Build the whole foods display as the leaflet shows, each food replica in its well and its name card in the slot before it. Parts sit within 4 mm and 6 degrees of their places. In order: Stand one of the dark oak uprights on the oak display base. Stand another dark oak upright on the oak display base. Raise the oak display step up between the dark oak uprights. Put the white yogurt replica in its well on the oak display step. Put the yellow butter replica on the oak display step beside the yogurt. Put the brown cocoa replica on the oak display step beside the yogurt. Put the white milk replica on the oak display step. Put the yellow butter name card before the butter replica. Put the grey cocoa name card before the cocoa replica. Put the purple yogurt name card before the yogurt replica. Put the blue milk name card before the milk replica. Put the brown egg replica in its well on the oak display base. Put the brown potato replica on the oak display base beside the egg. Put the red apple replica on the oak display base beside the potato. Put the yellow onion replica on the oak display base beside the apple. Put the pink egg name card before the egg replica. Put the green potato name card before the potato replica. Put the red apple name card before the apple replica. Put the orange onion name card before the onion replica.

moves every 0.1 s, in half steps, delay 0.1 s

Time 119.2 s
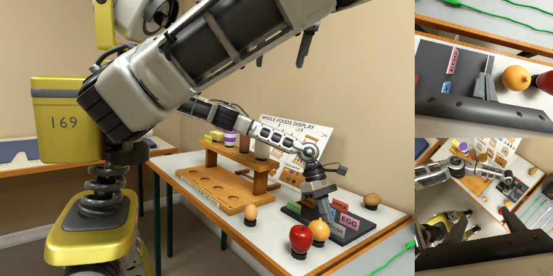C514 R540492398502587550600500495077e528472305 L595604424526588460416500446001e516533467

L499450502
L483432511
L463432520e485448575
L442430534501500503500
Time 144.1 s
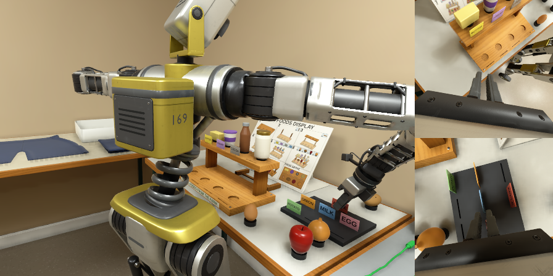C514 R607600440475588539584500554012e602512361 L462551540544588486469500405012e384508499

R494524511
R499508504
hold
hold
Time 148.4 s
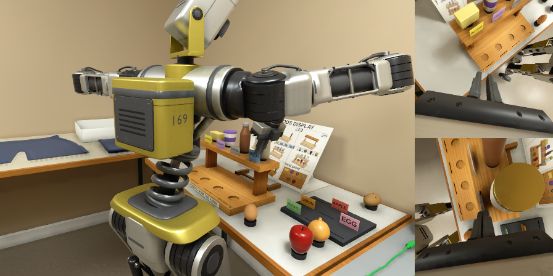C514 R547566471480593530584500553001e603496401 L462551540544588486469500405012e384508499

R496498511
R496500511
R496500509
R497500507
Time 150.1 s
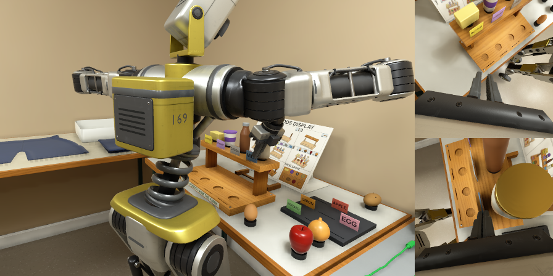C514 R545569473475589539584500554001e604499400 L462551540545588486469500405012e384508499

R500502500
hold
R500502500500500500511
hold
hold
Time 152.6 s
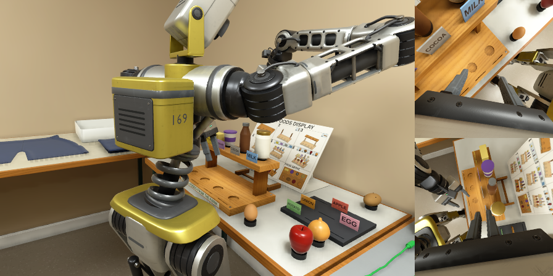C514 R546521475475588540584500554012e599479393 L510574476530594487459501409069e436516528

L558532408502504505500
L556534408502504505500
L555536410502504505500e623532450
L554540411501504503500e610530441
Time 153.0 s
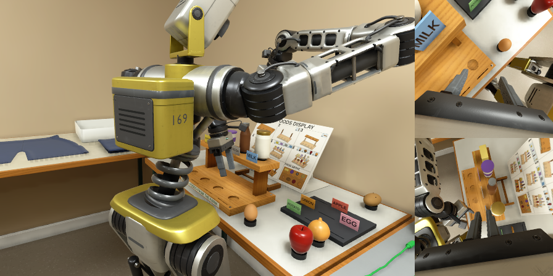C514 R546521475475588540584500554012e599479393 L522581457525596488457500410069e467524523

L554544418501504503500
L545552431
L535552451500502500500
L518534475
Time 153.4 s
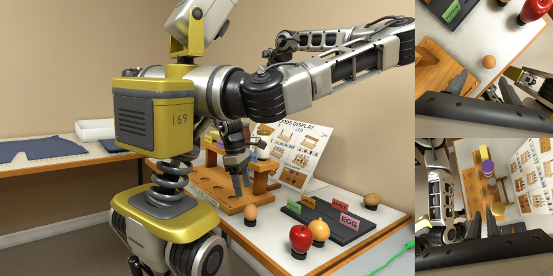C514 R546521475475588540584500554012e600479393 L533591440522597489455500411069e487531510

L505512491
hold
hold
L508530496
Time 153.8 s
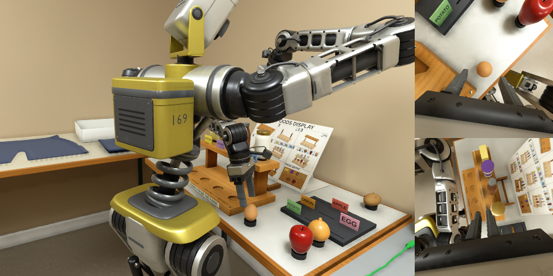C514 R545521475475588540584500554012e600479393 L535595437523597489454500411069e490534507

L514558490
R500500500 L514566490
L514554492
L508532496
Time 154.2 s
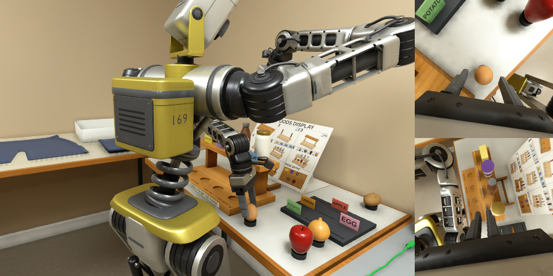C514 R546521475475588540584500554012e600479393 L537604435523597489454500411069e490539504

L503512499
hold
hold
L500498500498500499468
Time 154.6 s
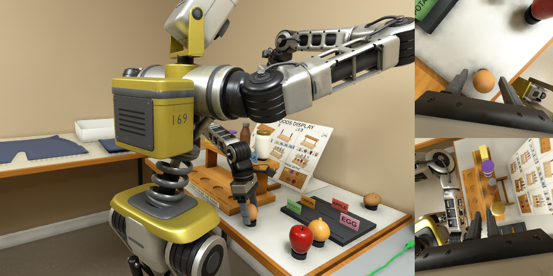C514 R545521475475588540584500554012e600479393 L538609435523597489454500411069e490541502

hold
hold
hold
hold
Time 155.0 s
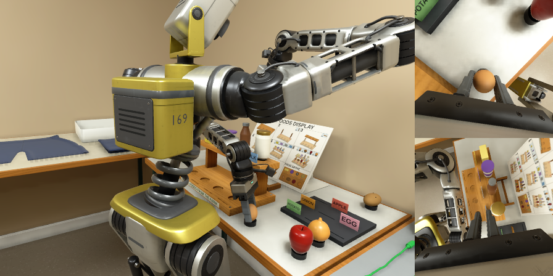C514 R545521475475588540584500554012e600479393 L538609435523597488454500411042e490541503

L500500500500500500494
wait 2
L498476506
L492452516
L478444543
L463454571
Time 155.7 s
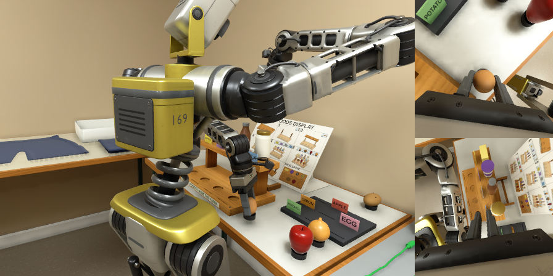C514 R546521475475588540584500554012e600479393 L537602437523597488454500411042e489539505

L454466588
L450476592e416456565
L450482594
L449486596
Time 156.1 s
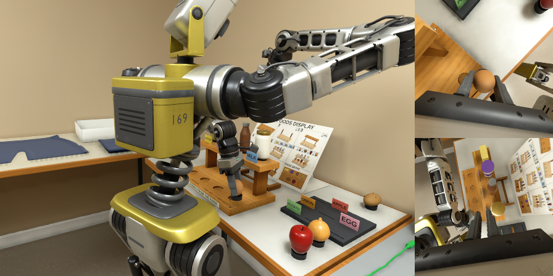C514 R545521475475588540584500554012e600479393 L527595456523596488454500411042e475531518

L447492596
L449494596
L449496596
L449498596
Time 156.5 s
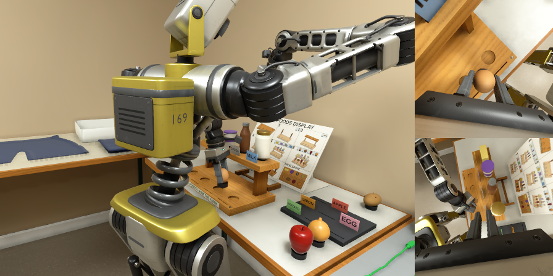C514 R545521475475588540584500554012e600479393 L516593476523596488454500411042e452523527

L449500596e403464502
L448500598
L448500598
L449500596
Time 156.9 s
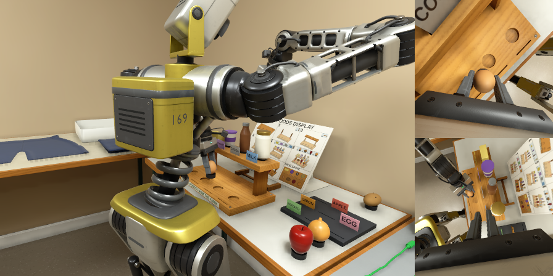C514 R546521475475588540584500554012e600479393 L505593497523596488454499411042e431516527

L449500596
L449502596
L450506594
L453514587
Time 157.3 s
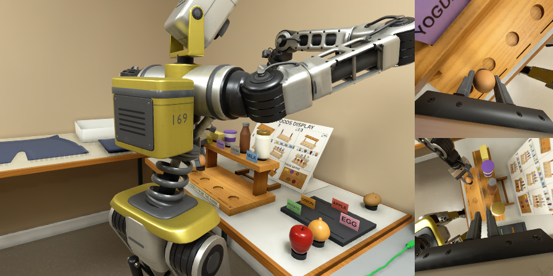C514 R545521475475588540584500554012e600479393 L494594517523596487454499411042e416514523

L465530566
L478540541
L491530518
hold
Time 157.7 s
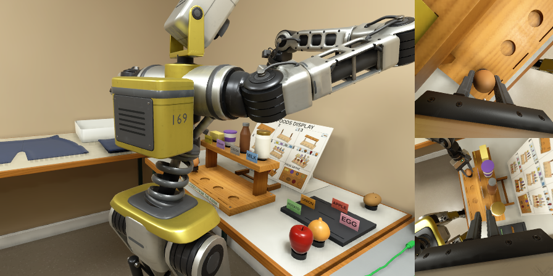C514 R546521475475588540584500554012e600479393 L487600529523597487454499411042e412515521

hold
L500498500
hold
L500502500
L500506500
L498512499
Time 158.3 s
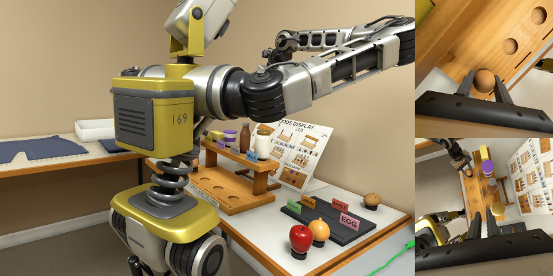C514 R545521475475588540584500554012e600479393 L487601530523597488454500411042e412515521

L498514499503500499500e507500503
L500514500
L500510500500500500500
L500508500
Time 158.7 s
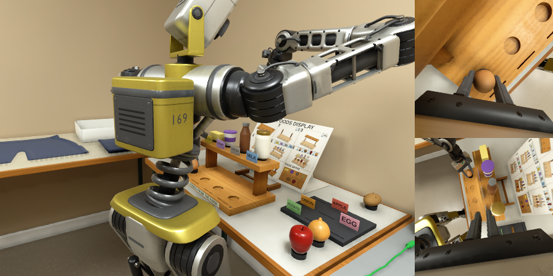C514 R545521475475588540584500554012e600479393 L487604529523597489454501411042e413516522

hold
L500500500
hold
L500502500500500500517
hold
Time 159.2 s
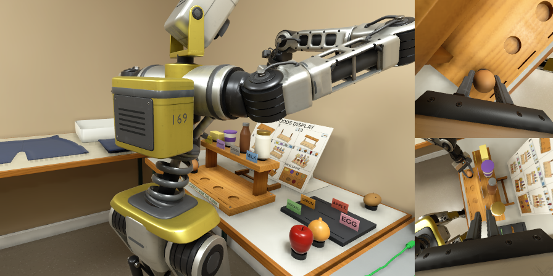C514 R545521475475588540584500554012e600479393 L487604530523597488454500411047e413516522

L500500500
hold
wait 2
R533522497498508499540 L495480502
R566542495498516499540 L490462505
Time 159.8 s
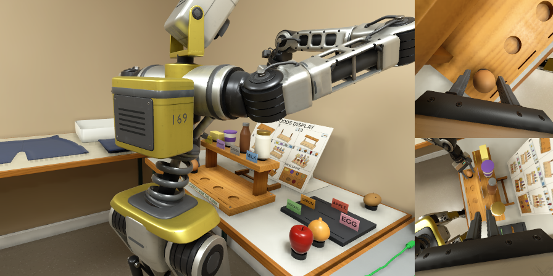C514 R546521475475588540584500554017e600479393 L487604530523597488454500411059e413516522

R584554493496526499540e513528460 L490452505
R584554493496532499524e507520464 L488452504
R583552495494538498500 L482452504504500506500
R583552495494540498500 L472452500508500514500
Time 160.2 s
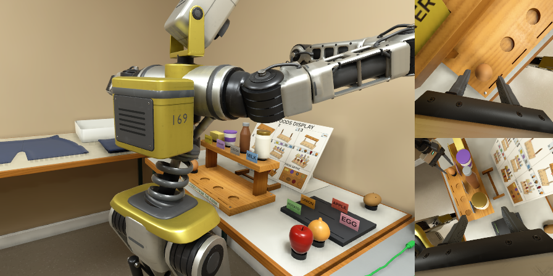C514 R563532474484589542593500536076e602484386 L484594531523597489454500411059e408513520

R583552495494538498500 L467456496511500523500
R582552492494538498500 L466460494512500526500
R582552492494538498500 L466464494512500524500
R582552492494538500500 L469470493512500519500
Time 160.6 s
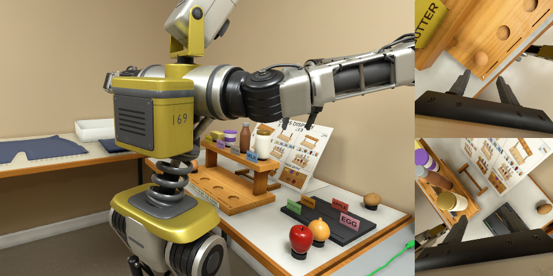C514 R581544472496591541600500508076e603489381 L478585530507600497454500411059e406510518

R582552492496540500500 L481484495506500513500
R582552492496540500500
R582552492494538500500e502510505 L500500500
R580550492494538500500e502508511 L500500500
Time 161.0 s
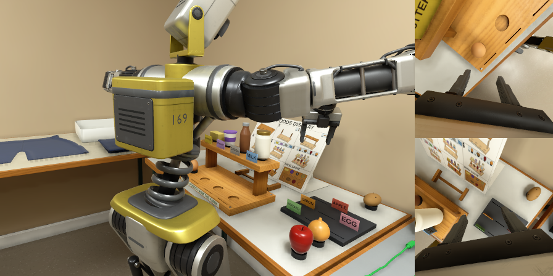C514 R598555471507593536598501479076e604494380 L474582529500600501454500411059e405509518

R579550493496538500500e503510510
R580552492495538502500
R580552492495538502500
R580552492495538502500
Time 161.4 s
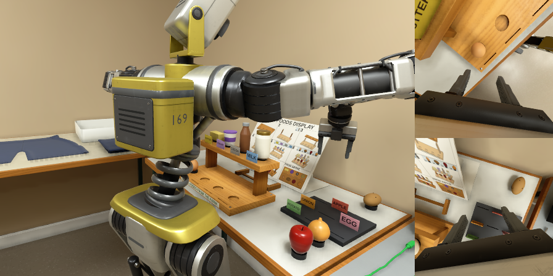C514 R615566469515595529588501453076e605496382 L474581529500600500454500411059e405509518

R578552491495538502500
R578552491495538502500
R576554490497538503500
R576556492497538503500
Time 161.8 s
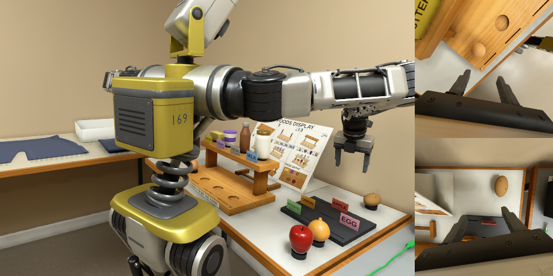C514 R632577467520596521572500430076e606500388 L474581529500600500454500411059e405509518

R576562492497536503500
R575566494497532501500
R563568496500520500500
R547564500500510500500
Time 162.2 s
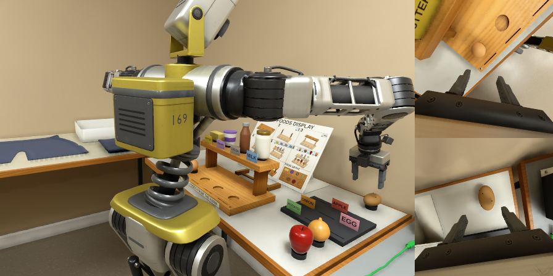C514 R648591466522597513552500415076e605508398 L474582529500600500454500411059e405509518

R525540501
hold
hold
R500500500
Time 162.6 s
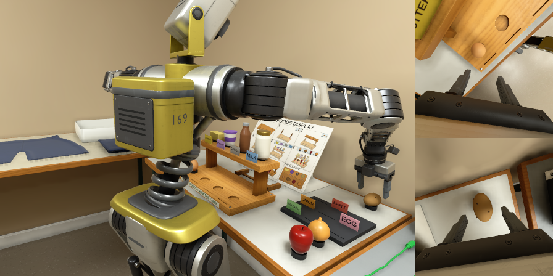C514 R652597466522597513550500413076e603515404 L474582529500600500454500411059e405509518

hold
R501504503
R508526507
R514550514
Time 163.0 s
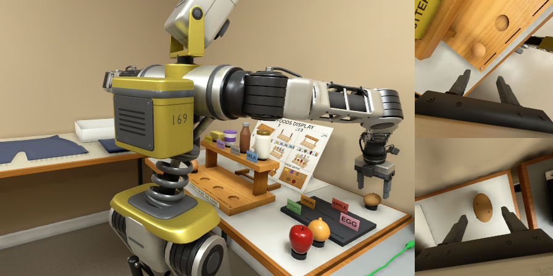C514 R653598466522597513550500413076e603516404 L474581529500600500454500411059e405509518

R515560512
R512552509501500498500
R507530503
R504510501
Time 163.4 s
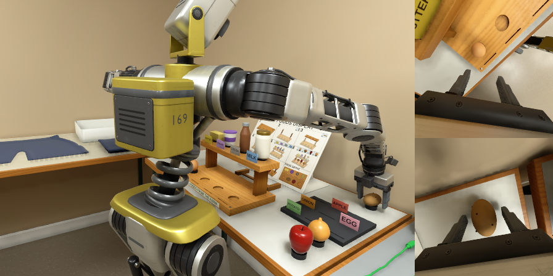C514 R655610468522597513550500413076e599525413 L474582529500600500454500411059e405509518

hold
hold
R500500500500500500468
hold
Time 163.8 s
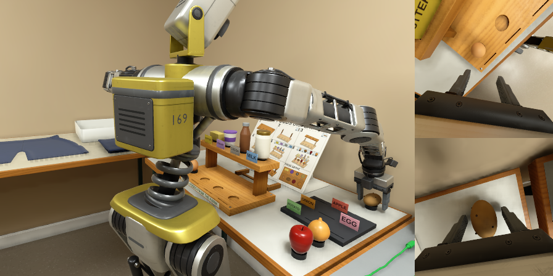C514 R656610468523597513550500413074e598527414 L474582529500600500454500411059e405509518

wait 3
R500500500500500500494
hold
hold
R494476498
R487452495
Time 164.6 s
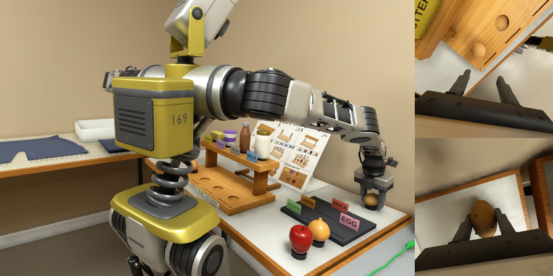C514 R656610468522597513550500413049e598527414 L474582529500600500454500411059e405509518

R471436487
R453436478e528428436
R438434472e522426429
R428436469e512434428
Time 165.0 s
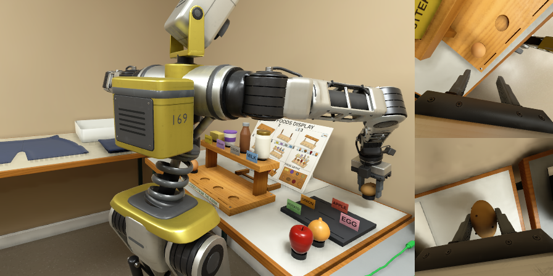C514 R648597465523596513550500413049e604514403 L474581529500600500454500411059e405509518

R423438467
R421438466
R421440466
R420442468e497488439
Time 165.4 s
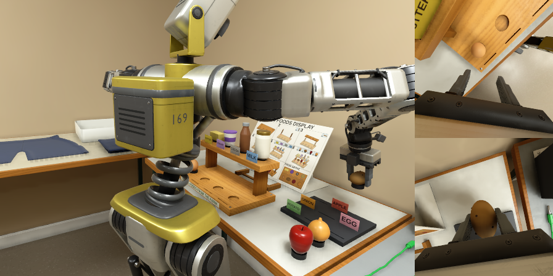C514 R632584458523596513550500413049e606502388 L474582529500600500454500411059e405508518

R423442467
R425442468
R430446471
R437454474
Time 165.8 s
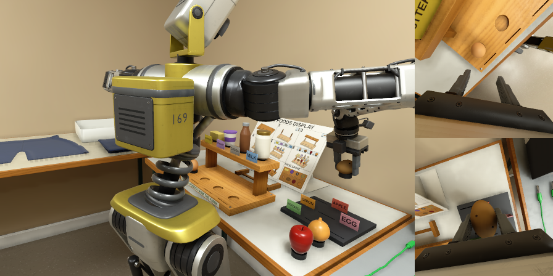C514 R616572451523596514550500413049e605500375 L474582529500600500454500411059e405508518

R461470483
R486488493
R498498499
hold
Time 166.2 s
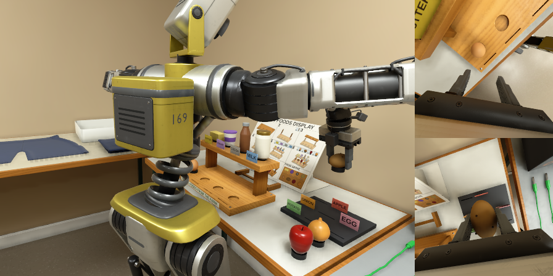C514 R609567448523597513550500413049e604499370 L474582529500600500454500411059e405508518

hold
B495500507
B485500521
R497498501 B473499538
L494498498 B463498553
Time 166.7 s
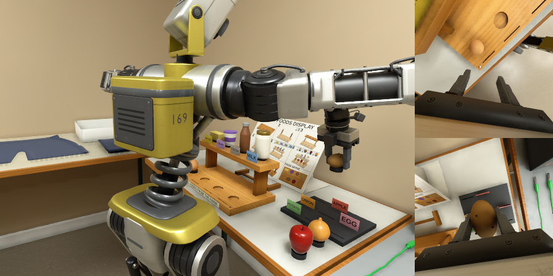C514 R607567450522597513552500415049e603499372 L470582527500600500456500410059e401508514

B456498563
R500498500 B453497568
L498500499 B453497568
R500500500 B456497563
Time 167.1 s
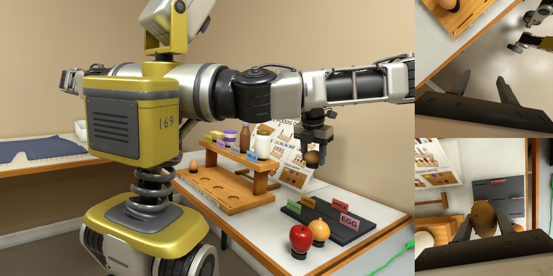C514 R588567457520597517566500425049e598498380 L440582509500600500473500404059e374508484

B464498552
L502500501 B474499538
B486500521
R504500501 L503500503
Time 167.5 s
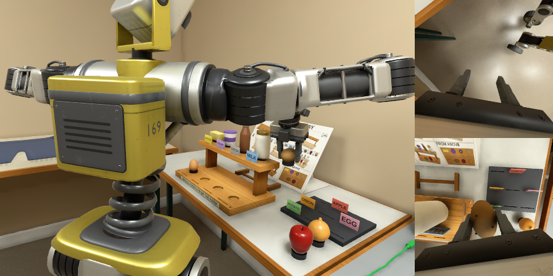C514 R570566459517596520577500436049e593498386 L416581487500600501488501401059e355508453

R503500499 L503500503
hold
hold
hold
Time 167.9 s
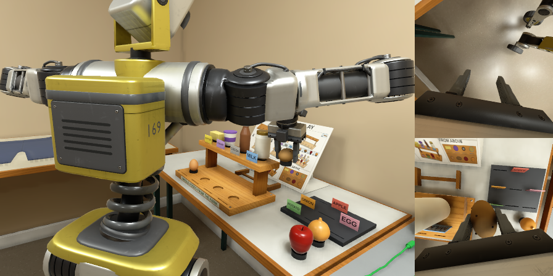C514 R570567460516597520578500437049e593499386 L415581487500600500489500401059e354508451

hold
hold
R465490497500494500500
R427480496500488500500
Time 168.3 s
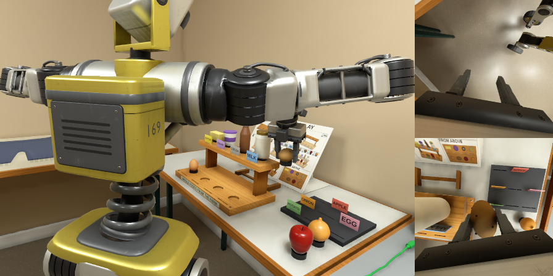C514 R569567460516597520578500437049e593499386 L415581486500600500489500401059e354508451

R403472496500476500500
R397472496500468500500
R393472496500464500500e481470551
R391474500500462500500e473468560
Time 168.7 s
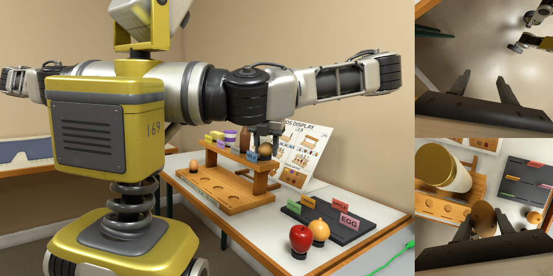C514 R549561458513596523588500453049e591496393 L415581486500600500489500401059e354508451

R392482509500462500500e468472569
R392492519499462502500e460478577
R397506534499462502500
R407522549500462500500
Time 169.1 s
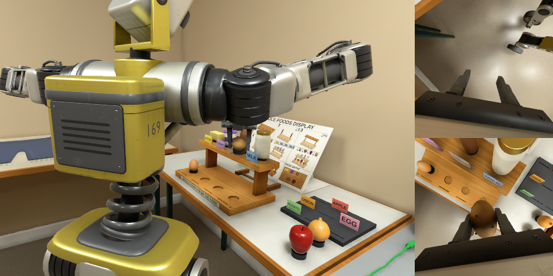C514 R526558461506597526598500479049e584489407 L415581486500600500489500401059e354508451

R421536562500464500500
R437546570500464500500
R453556579501462503500
R467562582502462501500
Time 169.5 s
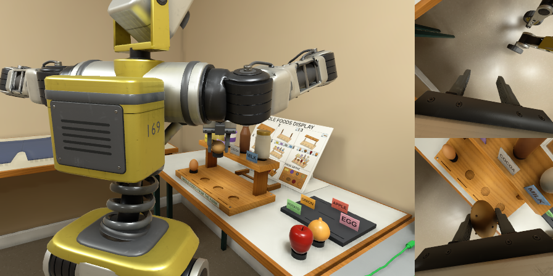C514 R510566474499597525600499507049e572493425 L415581486500600500489500401059e354508451

R475566583502462501500e455542545
R479566584502462501500
R482568583502462501500
R483570579502464501500
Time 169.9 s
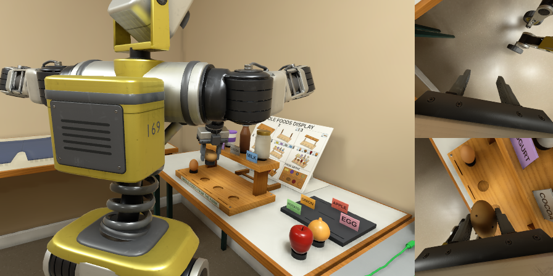C514 R504580492491597524594500534049e563502434 L415581486500600500489500401059e354508451

R485572575502468501500
R487572570503474499500
R493568553501486498500
R498558533
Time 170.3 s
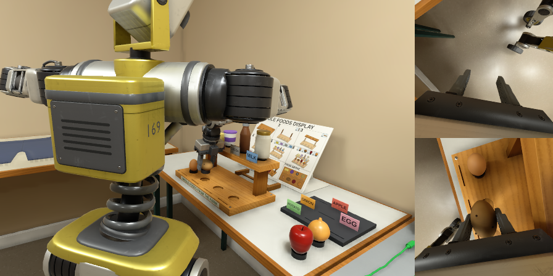C514 R499595507486597522584500554049e551515441 L415581486500600500489500401059e354508451

R503534516
R504512506
hold
hold
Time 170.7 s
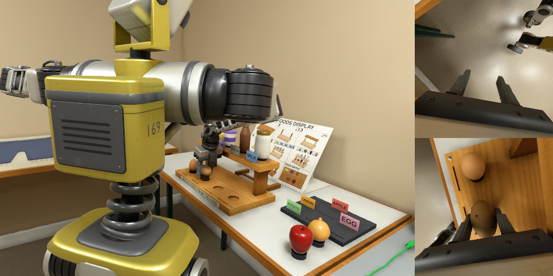C514 R499602510486597522584500554049e545521443 L415581486500600500489500401059e354508451

hold
hold
hold
R502498501
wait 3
R499504502502498501500
R499510502
